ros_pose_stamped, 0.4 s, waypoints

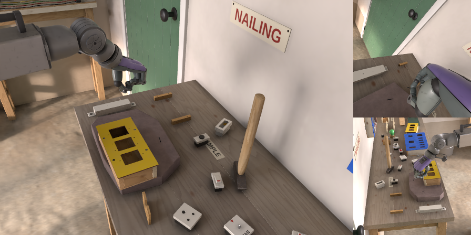R 756 140 137, 4 -9 -99, 92 40 -1, 0, tips 16 43 103, 20 52 102, 7 34 81, -9 30 73, -18 31 65. Base. Camera 543 -547 601, 37 69 -62, 89 -45 3
pose: {position: {x: 0.7561, y: 0.1397, z: 0.1372}, orientation: {x: 0.547, y: 0.836, z: -0.030, w: 0.041}}
gripper: {position: 0.0000}
thumb: {thumb_x: 0.0163, thumb_y: 0.0431, thumb_z: 0.1026}
index: {index_x: 0.0198, index_y: 0.0521, index_z: 0.1024}
middle: {middle_x: 0.0067, middle_y: 0.0342, middle_z: 0.0808}
ring: {ring_x: -0.0087, ring_y: 0.0300, ring_z: 0.0726}
little: {little_x: -0.0176, little_y: 0.0314, little_z: 0.0646}
base: {forward: 0.0000, left: 0.0000, turn_left: 0.000}

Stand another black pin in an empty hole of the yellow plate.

pose: {position: {x: 0.7246, y: 0.1828, z: 0.1313}, orientation: {x: 0.558, y: 0.807, z: -0.105, w: 0.163}}
thumb: {thumb_x: 0.0181, thumb_y: 0.0456, thumb_z: 0.1016}
index: {index_x: 0.0208, index_y: 0.0484, index_z: 0.1004}
middle: {middle_x: 0.0066, middle_y: 0.0343, middle_z: 0.0811}
ring: {ring_x: -0.0090, ring_y: 0.0298, ring_z: 0.0707}
little: {little_x: -0.0170, little_y: 0.0317, little_z: 0.0649}
base: {forward: -0.0001, left: -0.0003, turn_left: 0.000}
